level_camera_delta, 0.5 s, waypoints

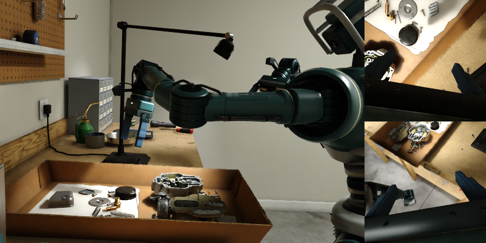R 290 96 1143, -57 66 -50, -71 -8 70, 110. L -142 212 944, -18 98 -13, -49 2 87, 110. Camera 368, 1 16 99, 100 -6 0

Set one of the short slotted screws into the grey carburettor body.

R500500500 L482498479487485506500
